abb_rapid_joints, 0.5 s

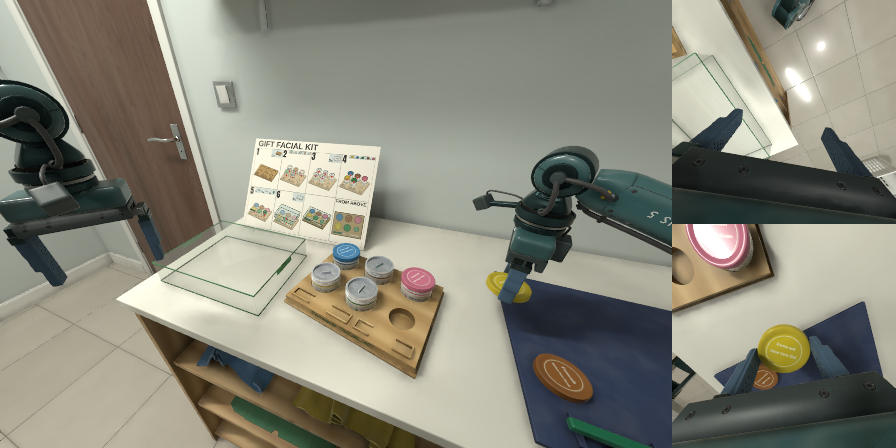R joints 89 62 -74 104 -88 105 -10, 443 -313 98, 1 -1 -100, 79 -61 2, 69. L joints 143 65 -125 105 -67 98 -115, 399 350 174, 0 0 -100, -50 87 1, 110. Torso joints 248. Base. Camera 120 1 402, 87 1 -49, 1 -100 0
T_ROB_R: MoveAbsJ [89.1,61.6,-73.7,103.9,-87.6,105.0,-10.1], vmax, fine, tool0;
T_ROB_R: g_MoveTo 68.5;
T_ROB_L: MoveAbsJ [142.8,65.3,-125.5,105.2,-67.2,98.5,-115.1], vmax, fine, tool0;
T_ROB_L: g_MoveTo 110.0;
Set_torso [248.4];
Set_base [0.0,0.0,0.0];

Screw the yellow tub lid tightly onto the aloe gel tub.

T_ROB_R: MoveAbsJ [93.5,44.8,-77.7,99.2,-85.6,103.9,-53.7], vmax, fine, tool0;
T_ROB_R: g_MoveTo 58.4;
T_ROB_L: MoveAbsJ [143.3,65.1,-126.2,105.2,-67.0,98.2,-115.2], vmax, fine, tool0;
Set_base [-0.1,0.1,0.0];
